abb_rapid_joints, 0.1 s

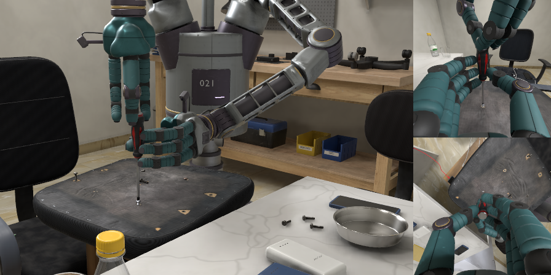R joints -12 58 -31 70 7 54 165, 840 -262 215, 0 0 -100, -99 -10 0, 21, tips 0 -24 232, 37 10 234, 0 26 235, -37 19 235. L joints 32 103 41 89 119 43 -136, 827 -239 120, 74 -67 -1, -67 -74 0, 18, tips 0 26 232, 37 -26 234, 0 -21 235, -37 -15 235. Torso joints 174. Camera 2074 -178 461, -97 8 -25, 8 100 1
T_ROB_R: MoveAbsJ [-12.0,58.4,-30.6,69.6,7.5,53.9,165.0], vmax, fine, tool0;
T_ROB_R: g_MoveTo 21.4;
T_ROB_R: Set_thumb [0.0,-23.6,231.6];
T_ROB_R: Set_index [36.8,10.0,233.6];
T_ROB_R: Set_middle [0.0,26.1,234.8];
T_ROB_R: Set_ring [-36.8,19.4,234.5];
T_ROB_L: MoveAbsJ [31.8,103.3,41.0,88.8,119.3,42.9,-136.3], vmax, fine, tool0;
T_ROB_L: g_MoveTo 18.4;
T_ROB_L: Set_thumb [0.0,25.8,231.7];
T_ROB_L: Set_index [36.8,-26.0,234.4];
T_ROB_L: Set_middle [0.0,-20.8,235.0];
T_ROB_L: Set_ring [-36.8,-14.7,234.6];
Set_torso [174.2];

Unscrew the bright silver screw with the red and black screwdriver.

T_ROB_R: MoveAbsJ [-11.9,58.6,-30.6,69.6,7.5,53.8,165.0], vmax, fine, tool0;
T_ROB_R: g_MoveTo 4.6;
T_ROB_R: Set_thumb [0.0,-12.2,226.8];
T_ROB_R: Set_index [36.9,7.0,231.4];
T_ROB_R: Set_middle [0.0,18.4,231.9];
T_ROB_R: Set_ring [-36.9,12.9,231.7];
T_ROB_L: MoveAbsJ [31.8,103.3,41.0,88.8,119.3,43.0,-136.4], vmax, fine, tool0;
T_ROB_L: g_MoveTo 3.3;
T_ROB_L: Set_thumb [0.0,22.3,230.7];
T_ROB_L: Set_index [36.9,-23.0,233.5];
T_ROB_L: Set_middle [0.0,-18.5,234.0];
T_ROB_L: Set_ring [-36.9,-12.4,233.4];
